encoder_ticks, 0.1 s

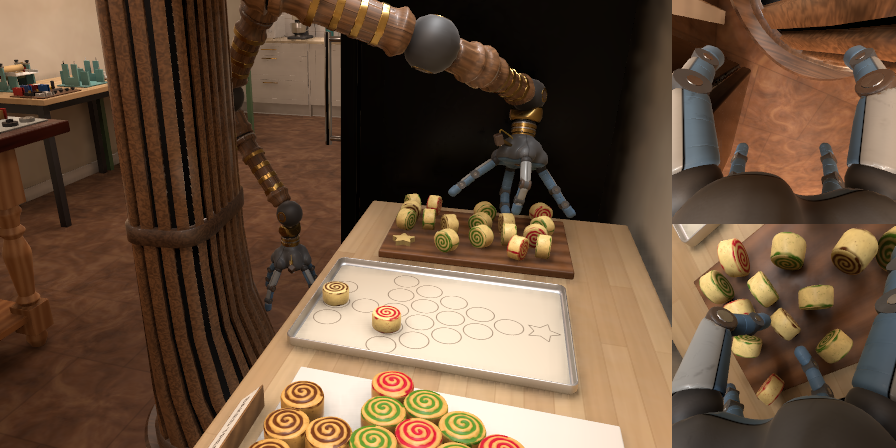R joints -9 71 -99 48 73 -96 -39, 698 57 956, -9 -45 -89, -19 88 -43, 58, tips 0 -39 179, 146 0 158, 0 38 179, -144 0 160. L joints -32 -43 5 84 6 -41 86, 66 298 524, -1 0 -100, -47 -88 0, 195, tips 0 110 179, 110 0 179, 0 -110 179, -110 0 179. Torso joints 522. Base. Camera 540 -1284 1442, -19 91 -38, 98 20 0
1943,2860,917,2590,2881,951,1602,58,0,-39,179,146,0,158,0,38,179,-144,0,160,1683,1554,2107,3002,2112,1583,3028,195,0,110,179,110,0,179,0,-110,179,-110,0,179,522,0,0,2048

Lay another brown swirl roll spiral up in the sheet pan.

1950,2846,914,2589,2870,963,1601,57,0,-39,179,145,0,158,0,38,179,-147,0,157,1683,1554,2107,3002,2112,1584,3028,195,0,110,179,110,0,179,0,-110,179,-110,0,179,522,0,0,2048
